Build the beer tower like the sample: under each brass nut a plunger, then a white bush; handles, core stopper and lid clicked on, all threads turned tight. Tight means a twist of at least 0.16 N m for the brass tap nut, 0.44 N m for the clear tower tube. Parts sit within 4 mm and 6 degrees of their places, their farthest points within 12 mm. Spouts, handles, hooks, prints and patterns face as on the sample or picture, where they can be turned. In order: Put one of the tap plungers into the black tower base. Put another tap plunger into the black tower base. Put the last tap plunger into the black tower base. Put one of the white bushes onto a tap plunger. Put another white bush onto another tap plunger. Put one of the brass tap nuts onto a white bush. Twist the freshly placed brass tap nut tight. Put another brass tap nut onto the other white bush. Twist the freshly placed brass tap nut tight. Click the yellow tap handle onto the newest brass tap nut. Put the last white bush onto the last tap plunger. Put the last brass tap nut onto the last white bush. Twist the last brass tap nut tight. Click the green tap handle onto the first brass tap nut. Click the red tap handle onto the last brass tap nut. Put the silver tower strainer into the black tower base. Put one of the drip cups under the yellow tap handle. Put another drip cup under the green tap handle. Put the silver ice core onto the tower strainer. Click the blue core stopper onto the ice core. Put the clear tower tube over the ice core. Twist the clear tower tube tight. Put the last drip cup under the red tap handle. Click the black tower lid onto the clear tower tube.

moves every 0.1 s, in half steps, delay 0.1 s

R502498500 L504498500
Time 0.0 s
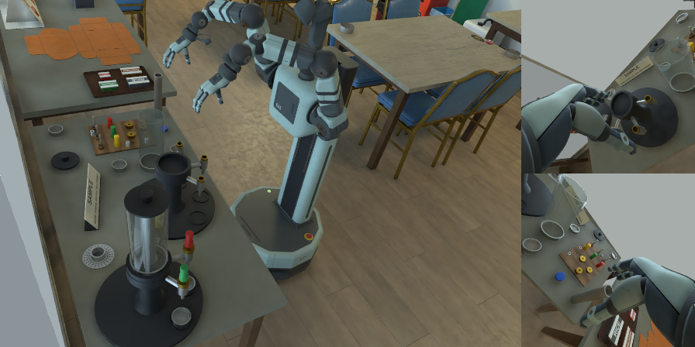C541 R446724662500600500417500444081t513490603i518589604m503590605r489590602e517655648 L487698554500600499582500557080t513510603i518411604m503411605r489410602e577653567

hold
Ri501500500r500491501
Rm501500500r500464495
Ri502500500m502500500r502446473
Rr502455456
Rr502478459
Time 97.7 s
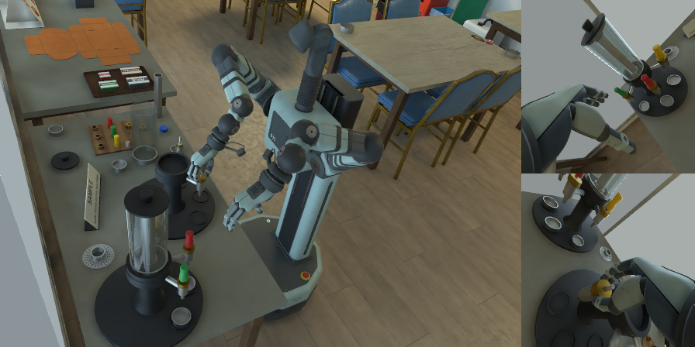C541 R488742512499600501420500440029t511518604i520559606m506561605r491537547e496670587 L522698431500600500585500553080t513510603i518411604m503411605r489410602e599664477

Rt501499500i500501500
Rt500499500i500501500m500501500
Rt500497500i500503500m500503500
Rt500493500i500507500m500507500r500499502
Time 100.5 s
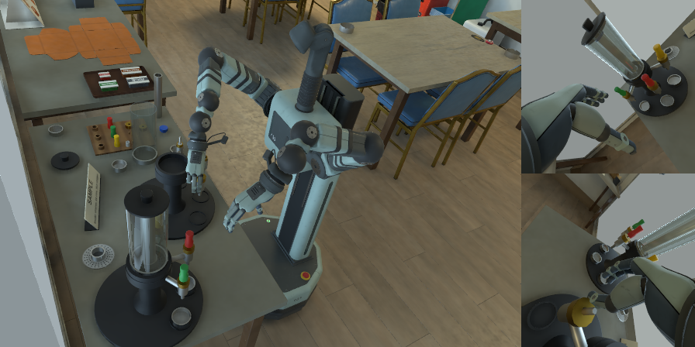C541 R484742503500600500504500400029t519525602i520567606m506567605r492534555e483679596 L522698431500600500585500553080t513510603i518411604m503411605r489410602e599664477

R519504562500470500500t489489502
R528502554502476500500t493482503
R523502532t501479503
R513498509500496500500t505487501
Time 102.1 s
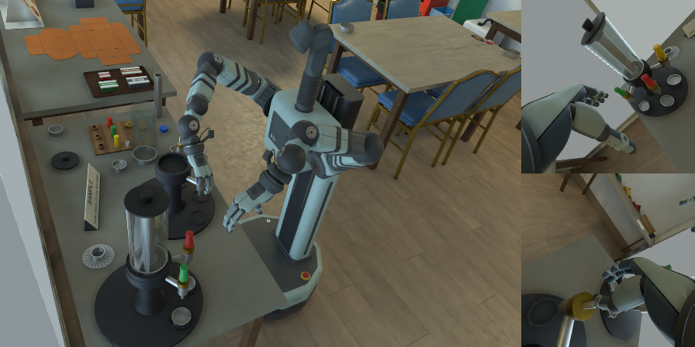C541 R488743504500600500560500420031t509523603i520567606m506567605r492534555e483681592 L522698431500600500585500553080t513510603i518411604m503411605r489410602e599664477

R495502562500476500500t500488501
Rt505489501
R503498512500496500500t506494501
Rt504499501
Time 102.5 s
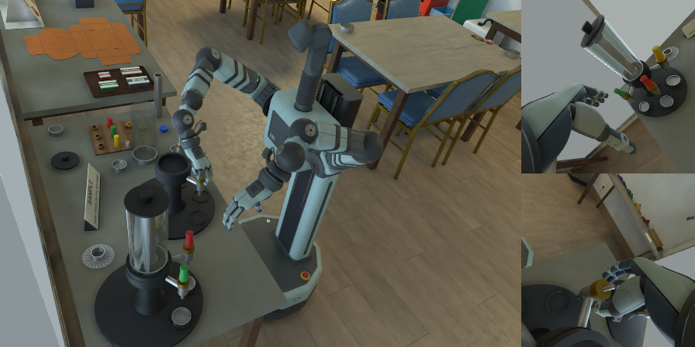C541 R488743512500600500568500427044t509511604i520567606m506567605r492534555e482680596 L522698432500600500585500553080t513510603i518411604m503411605r489410602e600664477

Rt503501500
R500500502500478500500
R500500504500440500500
R500500504500410500500
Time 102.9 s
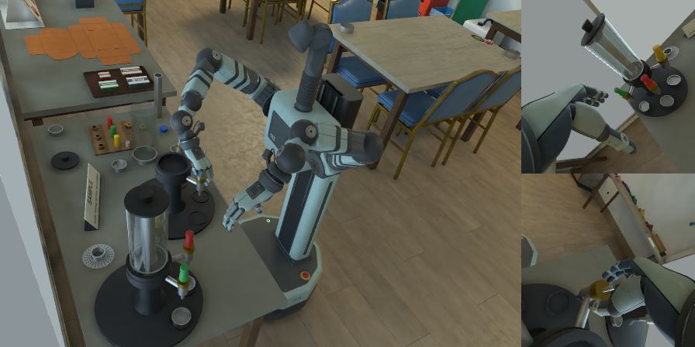C541 R488743512500600500581500442043t512512604i520567606m506567605r492534555e484681592 L522698432500600500585500553080t513510603i518411604m503411605r489410602e599664477

R502500502500400500500
R502500502500420500500
R502498504500460500500
hold
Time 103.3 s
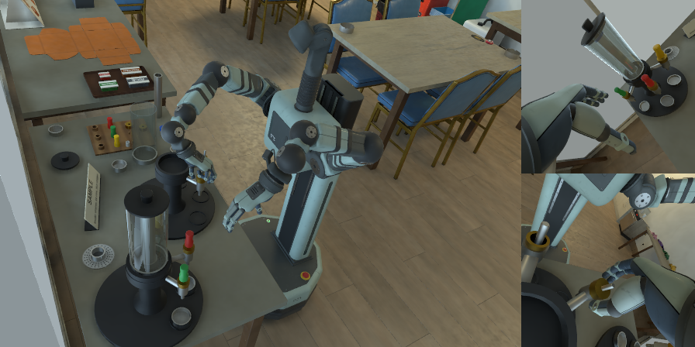C541 R488744511500600500600500492043t512512604i520567606m506567605r492534555e491683578 L522698431500600500585500553080t513510603i518411604m503411605r489410602e600664477

hold
Rt500503500i500496500m500496500
R502500502500500500500t500507500i500493500m500493500
R502502502t500510500i500490500m500490500
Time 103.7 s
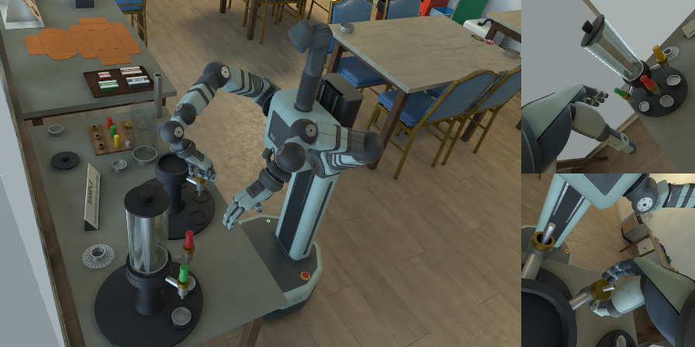C541 R487743512500600500600500492037t512514604i520564606m506564605r492534555e491683578 L522698432500600500585500553080t513510603i518411604m503411605r489410602e600664477

Rt500510500i500494500m500495500
Rt500498500i500494500m500495500
Rt501503499i499497499m500498499
Rt501509498i499494498m499495498r500500498
Rt502517496i499493497m499494497
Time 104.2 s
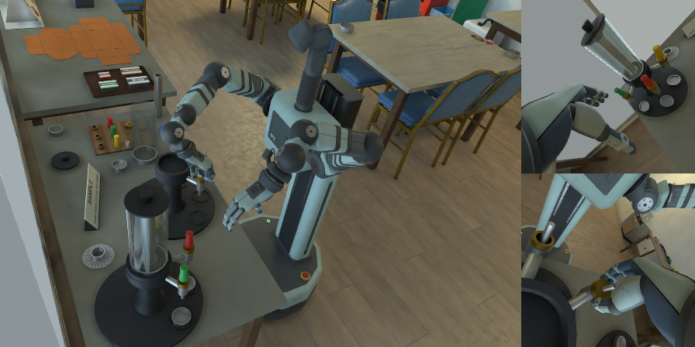C541 R488744512500600500600500492029t512517604i520558605m506558605r492534555e491683578 L522698432500600500585500553080t513510603i518411604m503411605r489410602e600664477

Ri499493498r500500498
Ri499492499m500493498r500500498
R502498502500524500500r500500498
R502498502500568500500i499491498r500500498
R502498504500600500500r500500498e448492588
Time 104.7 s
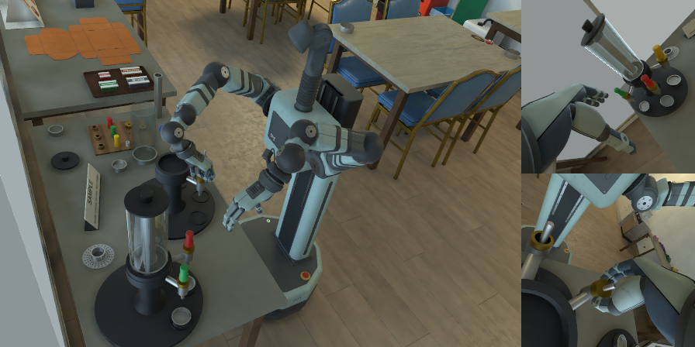C541 R488744511500600501598500480027t512518604i520558606m505558605r492534552e488682583 L522698431500600500585500553080t513510603i518411604m503411605r489410602e600664477

R502498504498612500500
R502498504500612500500i499493498r500500498
R502496502500614500500
R502496502500614500500
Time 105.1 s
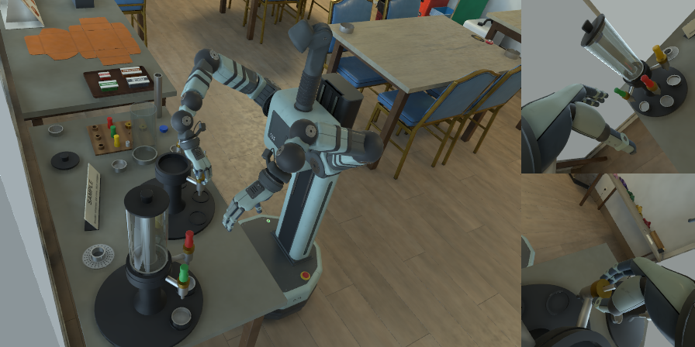C541 R487744512500600501554500416027t511518604i520558605m505558605r492534550e480681601 L522698432500600500585500553080t513510603i518411604m503411605r489410602e600664477

R504498502500614500500t504516497r500501498
R504498500500614500500
R504498500500612500500e542464453
R504498500500612500500
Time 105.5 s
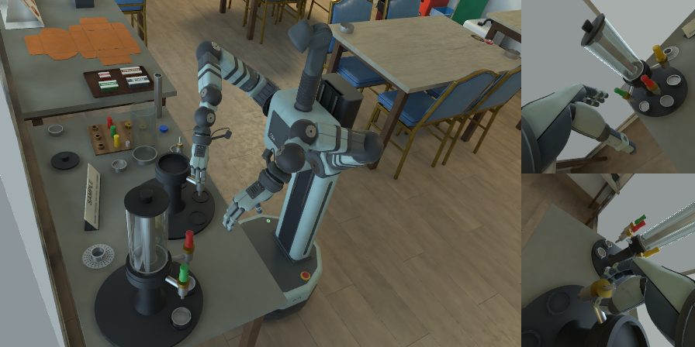C541 R487744512500600500476501403027t511519604i520558605m505558605r492535548e484675600 L522698432500600500585500553080t513510603i518411604m503411605r489410602e600664477

R504500500500614500500t504515496i498491498r500501499
R504500500500588502500t502508499i499495499m500496499
R504500500500546502500t499500500i501500500m500499500r500500501
Rt500499500i501501500m500501500r500499501
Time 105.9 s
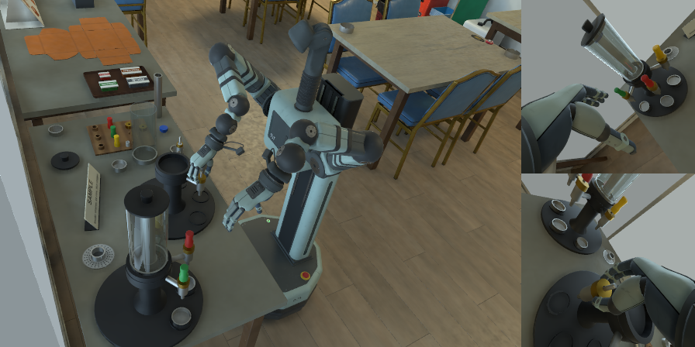C541 R487744512499600500420499440028t511518604i520558606m505559606r492536547e496670586 L522698431500600500585500553080t513510603i518411604m503411605r489410602e600664477

Ri500501500
Rt501500500i500501500m500501500
Rt501499500i500501500m500501500
Rt501495500i500505500m500505500
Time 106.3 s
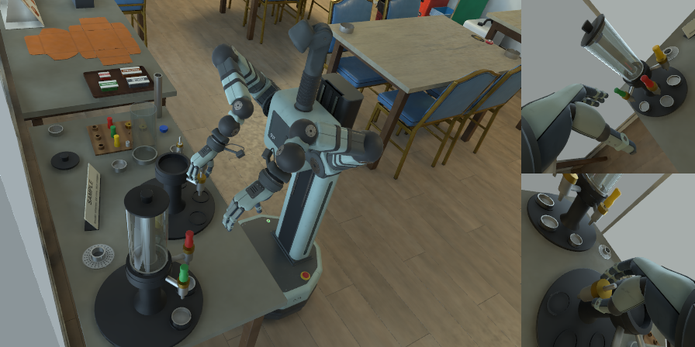C541 R487744512500600500418499442031t510517604i521560606m505561606r492535548e497670586 L522698432500600500585500553080t513510603i518411604m503411605r489410602e599664477

Rt501494500i499507500m500508499r500499503
Rt501496500m500506499r500499505
Rm500503500
R502498502500492500500t501500500r500500505
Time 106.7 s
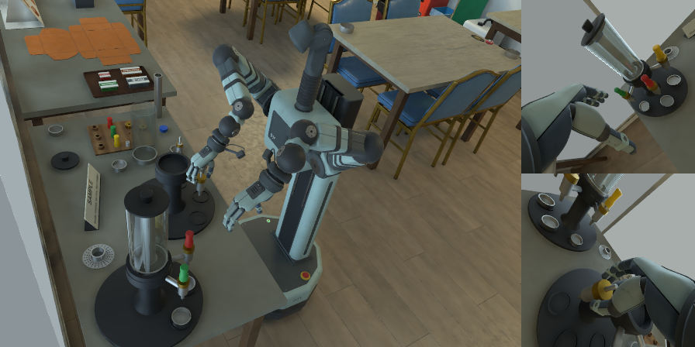C541 R488744512500600500418500442042t511512604i520566606m505567605r492534551e497670585 L522698432500600500585500553080t513510603i518411604m503411605r489410602e599664477

R502498502500454500500m500499500e460514541
R500498504500412500500
R498496506500390500500
R498496506498384500500
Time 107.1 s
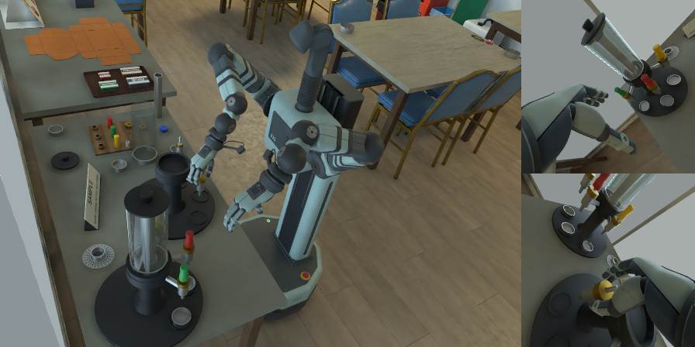C541 R488744511500600501449500414042t512512604i520567606m505567605r492534555e486674598 L522698432500600500585500553080t513510603i518411604m503411605r489410602e599664477

R500496502498384500500
R500498500498384500500
R500498500500384500500e486530479
R500500502500390500500t500502500i500498500m500499500
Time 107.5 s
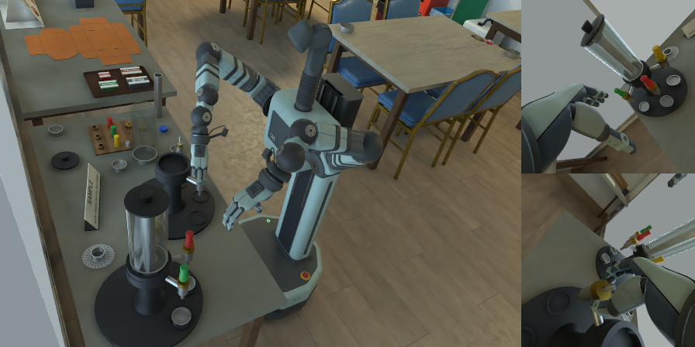C541 R487744512500600500530500404042t512512604i520567606m505567605r492534555e480681602 L522698432500600500585500553080t513510603i518411604m503411605r489410602e599664477

R500496504498430500500t500505500i500494500m500495500
R501494506498472500500t500509500i500491500m500492500
Rt500511500i500494500m500489500
R501498506500508500500t500504500i500494500m500495500
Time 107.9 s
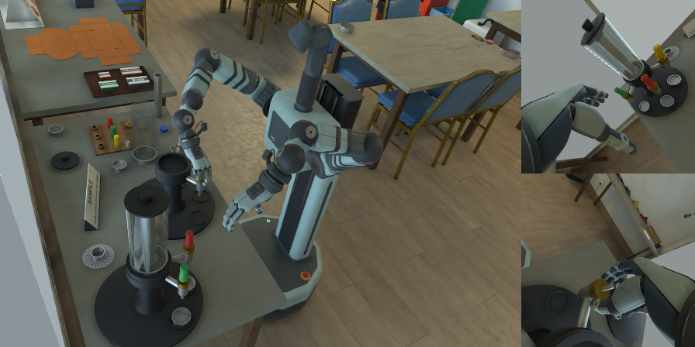C541 R487743512500600500566500425031t512517605i520560606m505561605r492534555e481682597 L522698431500600500585500553080t513510603i518411604m503411605r489410602e600664477

R502498502500548500500t501498500i500498500
R502500502502590500500t502505499i500495499m500498499
R502500504500610500500t503513497i499494498m500495498r500500498
R502498504500616500500t502519496i499492498m500493498e514478505
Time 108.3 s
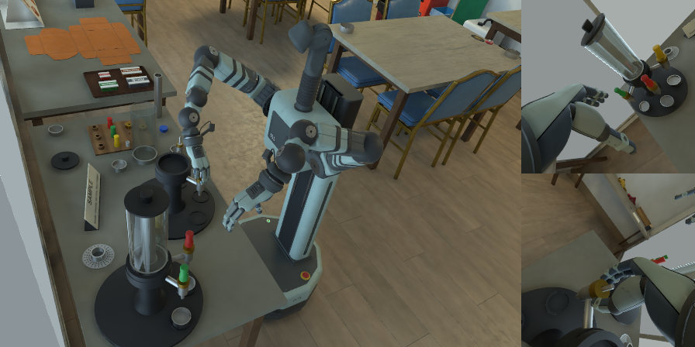C541 R487743512500600501529501404028t512518605i520558606m505559605r492534555e480679604 L522698432500600500585500553080t513510603i518411604m503411605r489410602e600664477

R502500502500616500500t502516496m500492497r500500497
R502500502500618500500
R502500502500616500500r500500498
R502502502500608500500t502510498i499494499m500494498e570476408
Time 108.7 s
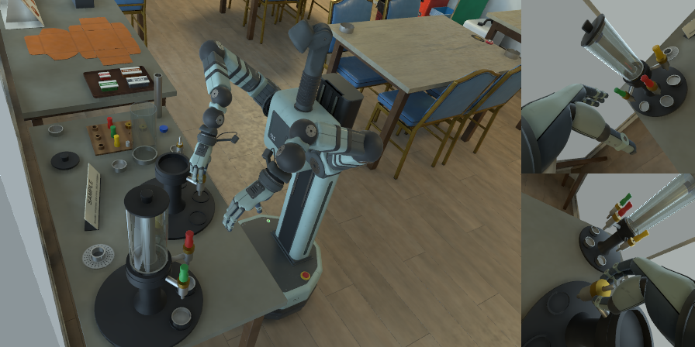C541 R487743512500600500449500414026t512520604i521558606m506559605r492534552e490672594 L522698432500600500585500553080t513510603i518411604m503411605r489410602e599664477

R502500502500570500500t500504499i500498499m500498499r500500501
Rt500499500i500501500m500501500r500500501
hold
Rt501499500i500501500m500501500
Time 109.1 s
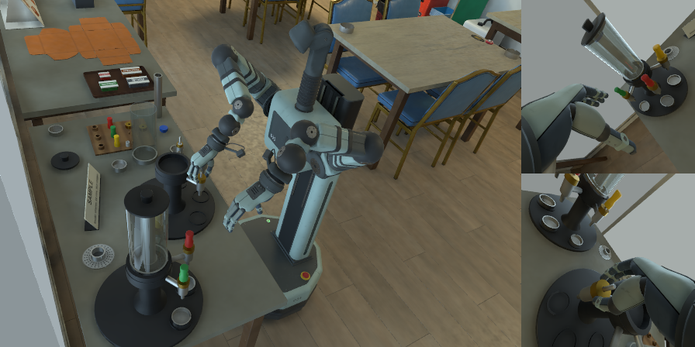C541 R487743512500600500419500441029t511519604i521559605m506560605r492534552e496670586 L522698432500600500585500553080t513510603i518411604m503411605r489410602e599664477

Rt501499500i500501500
Rt501497500i500503500m500503500
Rt501493500i499508500m500507500r500500501
Rt501494500i499507500r500500502
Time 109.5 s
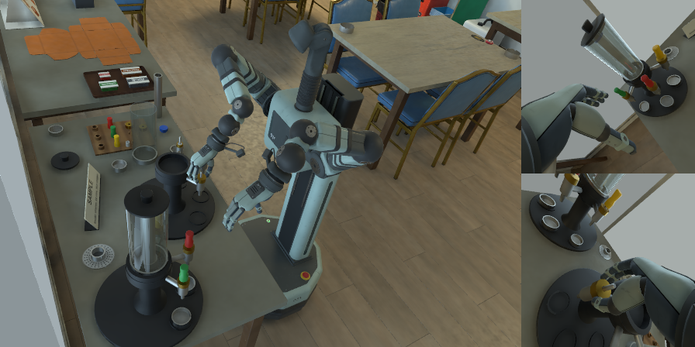C541 R488743512500600500419500441033t512517604i521562606m506563605r492534553e496670586 L522698432500600500585500553080t513510603i518411604m503411605r489410602e599664477

Rt500496500i499504500m500503500
Rt500499500r500500502
R500500502500480500500
R500498502500440500500
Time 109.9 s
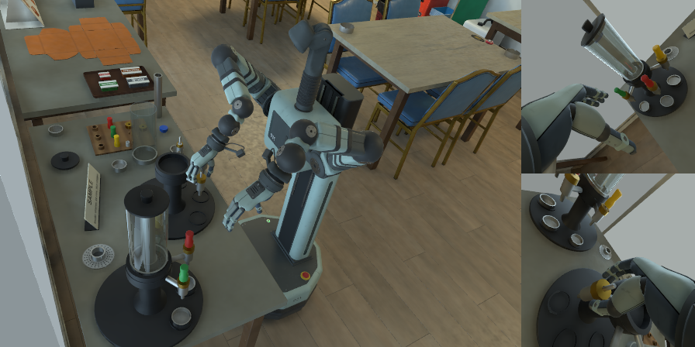C541 R488743512500600500420500440043t512512604i520567606m506567605r492534555e495670587 L522698432500600500585500553080t513510603i518411604m503411605r489410602e599664477

R500498504498410500500
R499496506498400500500
R499498506498398500500e445542558
R500498502498398500500
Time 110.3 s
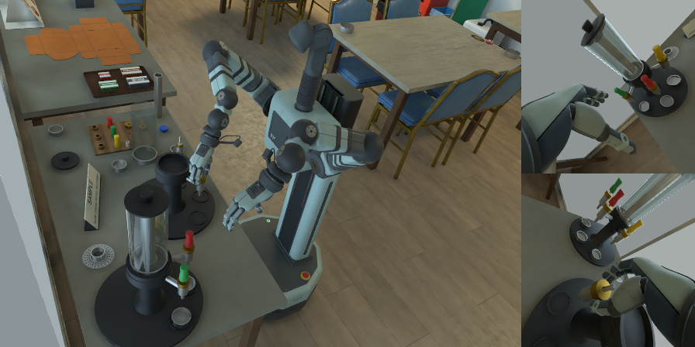C541 R487743512500600500470501405042t512512604i520567606m506567605r492534555e483676602 L521698432500600500585500553080t513510603i518411604m503411605r489410602e599664477

R500498500500398502500
R500498502500398502500
R502498502498398500500
R502500504498398500500
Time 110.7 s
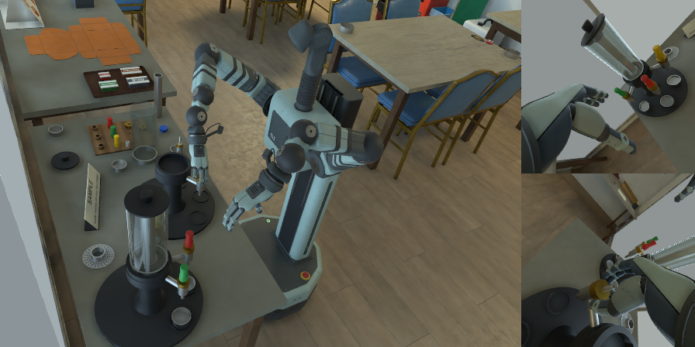C541 R487743512500600501542501409042t512512604i520567606m506567605r492534555e480681601 L522698432500600500585500553080t513510603i518411604m503411605r489410602e600664477

R500500504500398500500
R502500502500398500500
R504498502500420500500
R504498504500458500500
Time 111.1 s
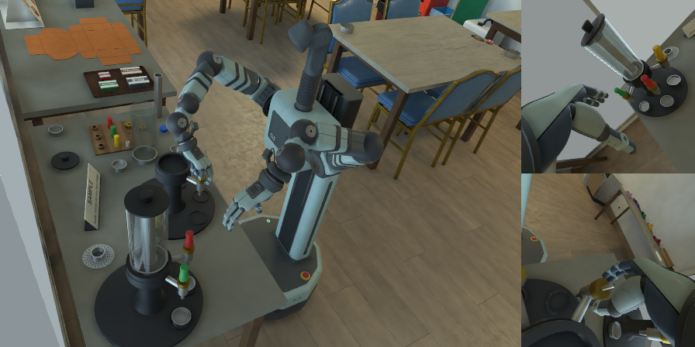C541 R487743512500600500591500459042t512512604i520567606m506567605r492534555e486682585 L522698432500600500585500553080t513510603i518411604m503411605r489410602e600664477

hold
hold
Rt500504500i500496500m500496500
R500500502t500507500i500493500m500493500
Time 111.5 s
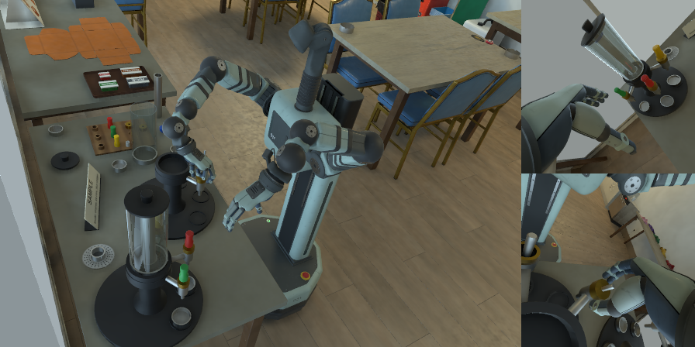C541 R487743512500600500595500469042t512512604i520567606m506567605r492534555e487682584 L522698432500600500585500553080t513510603i518411604m503411605r489410602e600664477

Rt500510500i500490500m500490500
R502500502t500502500i500498500m500499500
Rt501506499i500497499m499498499r500500499
Rt501511497i499495498m499496498r500500497
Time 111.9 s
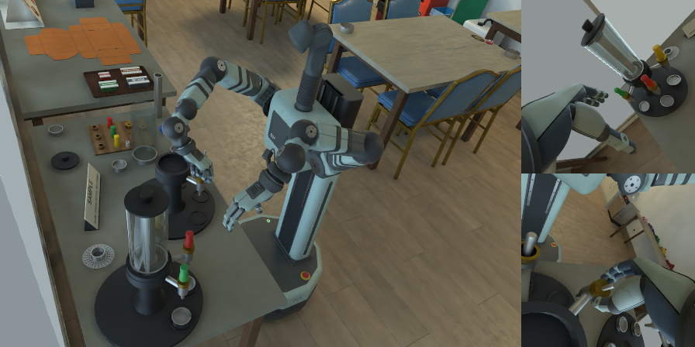C541 R487743512500600500595500469030t512518605i520561606m506561606r492534555e487682584 L522698432500600500585500553080t513510603i518411604m503411605r489410602e600664477

Rt501515496i499493498m500493497
Rt501513497m500494498
Rt501513497i499492498m500493498r500500498
Rr500500498
R502500502500520500500r500500498
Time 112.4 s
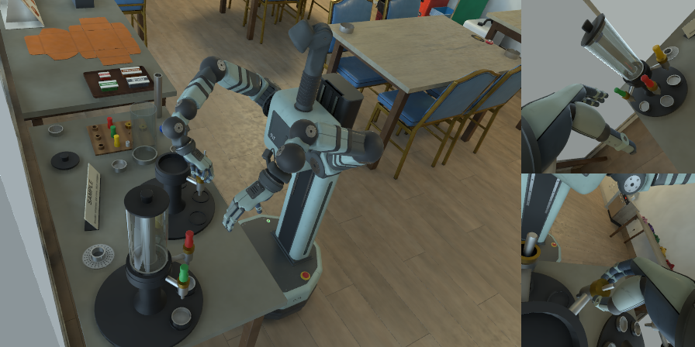C541 R487743512500600500595500469026t512520604i520559605m505559604r492534552e487682584 L522698432500600500585500553080t513510603i518411604m503411605r489410602e600664477

R502500502500558500500t502514497r500500498
R502498504500586500500e458506575
R502498504500596500500i499493499m500495499r500500498
R502500502500596500500
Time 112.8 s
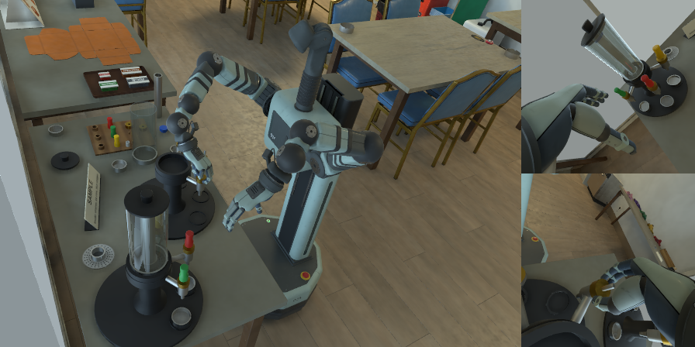C541 R487743512500600501573500432026t511520604i520559605m505559605r492534550e480682597 L522698432500600500585500553080t513510603i518411604m503411605r489410602e600664477

R502500502498598500500
R502500502498598500500r500501499
R502500502500596500500
R502500502502596500500t509514497m500494498e522476482
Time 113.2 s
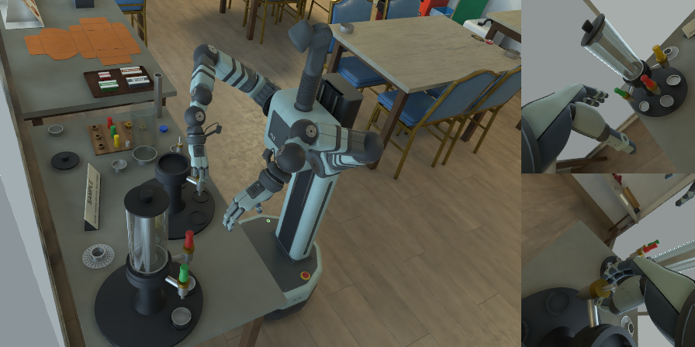C541 R487743512500600500512500401025t507521604i520558605m505559605r492535548e480679604 L522698432500600500585500553080t513510603i518411604m503411605r489410602e600664477

R504500502502596500500
R504500502500578500500t513514497r500501499
R506500501498542500500
Rt515513497i498492498
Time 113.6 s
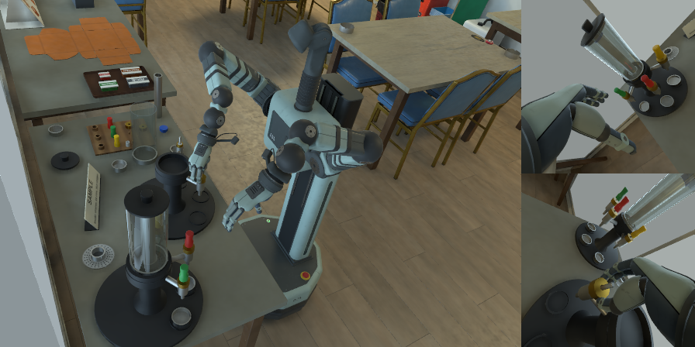C541 R486743512500600500454500411024t506522603i521559605m505557604r492536547e485674598 L521698432500600500585500553080t513510603i518411604m503411605r489410602e600664477

hold
hold
R506502499502492500500t504507498i499496499m500498499
R506502499502486500500t499500500i501500500m500500501
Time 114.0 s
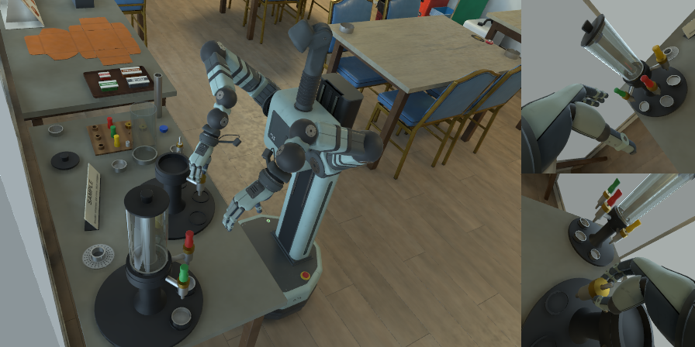C541 R487743512500600499453499412025t511521604i520559605m505558604r492536547e485674598 L521698432500600500585500553080t513510603i518411604m503411605r489410602e600664477

R506502499502484500500t499500500m500501500
R506500501500484498500t499500500i500501500
R504502500500482498500t501500500i500501500m500501500
R502502502500484500500t501499500i500502500m500501500
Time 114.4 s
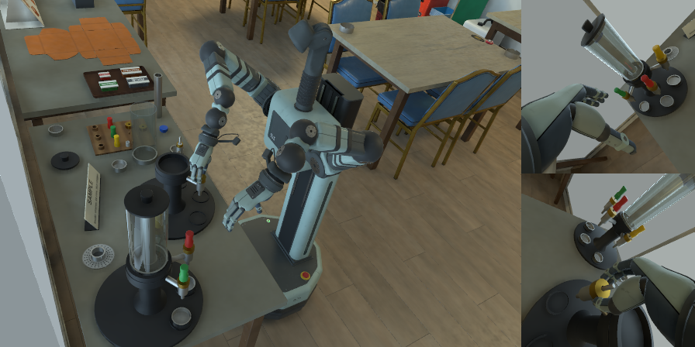C541 R487743512500600500463500407029t509519604i521560605m505560605r492536547e484676600 L522698432500600500585500553080t513510603i518411604m503411605r489410602e600664477

R502500502500484500500t501495500i500505500m500505500
R500500502500484500500t502493500i500505500m500507500r500499504
R500500502500484500500t503494500m500507500
R500500504500486500500t502497500m500503500r500500505
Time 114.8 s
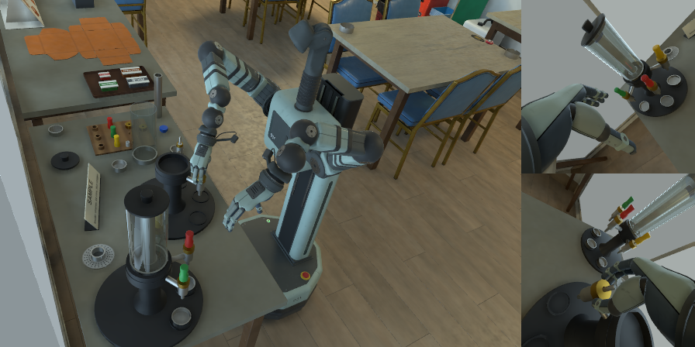C541 R487744512500600500474500403039t511514604i521565605m505565605r492535549e483677601 L522698432500600500585500553080t513510603i518411604m503411605r489410602e600664477

R500498504r500499505
R500498504500496500500m500499500
Ri499500500r500499503
Rt501502500i499498500m500499500
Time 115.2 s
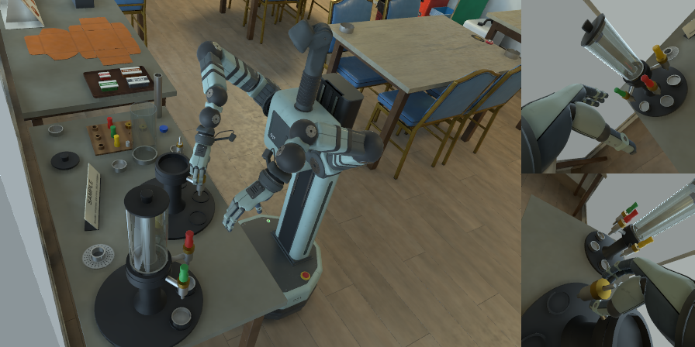C541 R487744512500600500480500402042t512512604i521566605m505567605r492534554e482677602 L522698432500600500585500553080t513510603i518411604m503411605r489410602e600664477

Rt501506500i500495500m500496500
Rt500509500i500491500m500492500
Rt500510500i500495500m500490500
Rt500503500i500495500m500495500
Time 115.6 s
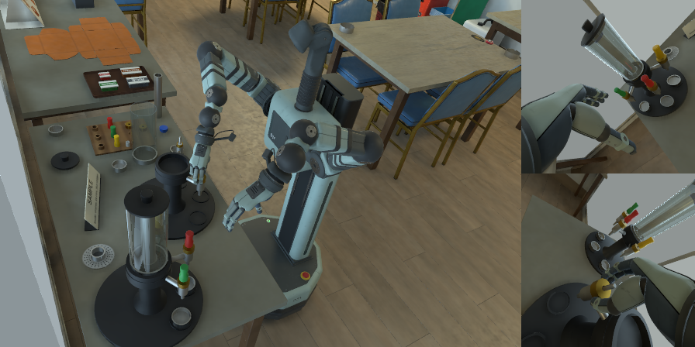C541 R487744512500600500480500402029t513518604i520560606m505560605r492534555e482677602 L522698432500600500585500553080t513510603i518411604m503411605r489410602e600664477

Rt500499500i500498500m500501500
Rt501510498i499493499m500496499r500500499
Rt502521494i498489497m500491496r500500497
R502498502500504500500
R500498502500516500500i499488497m500490497
R500500502498530500500r500500498
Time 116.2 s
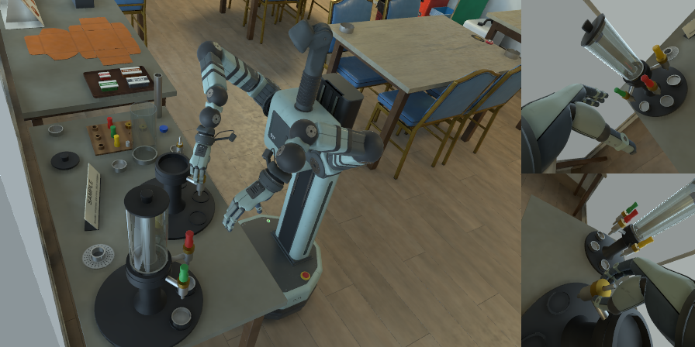C541 R487744512500600501475501403026t512520604i520559605m505559605r492534552e483677601 L522698432500600500585500553080t513510603i518411604m503411605r489410602e600664477

R500500502498538502500t503520494r500500498e512494479
R500500504500540502500t505523493i497488497m499488496r500500498
R500500504500538500500t507526492i497486496m499486495r500500498
R502502502500538500500t508527491r500500498
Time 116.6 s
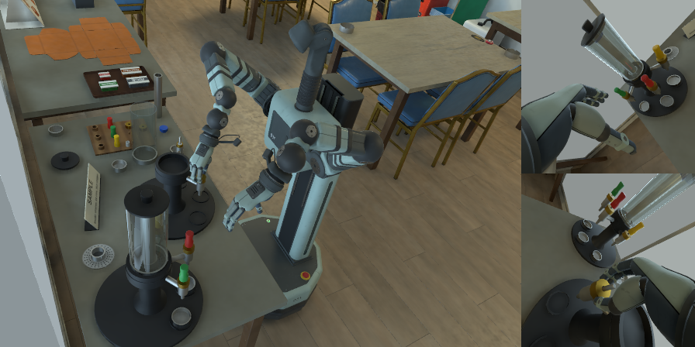C541 R487743512500600500450500413025t508521604i521557605m505559605r492534550e486674597 L522698432500600500585500553080t513510603i518411604m503411605r489410602e599664477

R502502504500540500500t510527491r500500498
R502502504500538500500t511527490r500501498
R502504502500524500500
Rt514526490i497486495
